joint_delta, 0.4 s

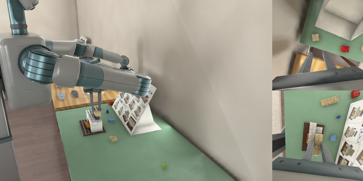R joints 71 8 -89 117 -108 97 32, 409 67 110, 0 0 -100, 97 -25 -1, 30. L joints 84 28 -109 50 100 -70 -54, 774 330 52, 0 0 -100, -97 -26 0, 43. Torso joints 724. Base. Camera -115 -1091 675, 54 77 -34, 82 -58 0

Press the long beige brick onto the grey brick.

R497501497500496498500490 B500500500
